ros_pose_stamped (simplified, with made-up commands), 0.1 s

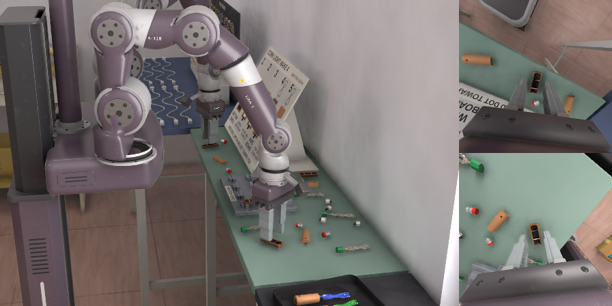R 370 -250 34, 0 0 -100, -77 -64 0, 33. L 330 382 34, 0 0 -100, -31 95 0, 34. Base. Camera 34 -1517 722, 17 92 -36, 98 -18 0
right_pose: {position: {x: 0.3702, y: -0.2500, z: 0.0340}, orientation: {x: 0.905, y: -0.426, z: -0.002, w: 0.000}}
right_gripper: {position: 0.0335}
left_pose: {position: {x: 0.3298, y: 0.3818, z: 0.0339}, orientation: {x: 0.157, y: -0.988, z: -0.001, w: 0.002}}
left_gripper: {position: 0.0338}
base: {forward: 0.0000, left: 0.0000, turn_left: 0.000}

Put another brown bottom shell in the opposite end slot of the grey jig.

right_pose: {position: {x: 0.3701, y: -0.2499, z: 0.0339}, orientation: {x: 0.905, y: -0.426, z: -0.002, w: 0.000}}
left_pose: {position: {x: 0.3296, y: 0.3823, z: 0.0295}, orientation: {x: 0.151, y: -0.989, z: -0.001, w: 0.003}}
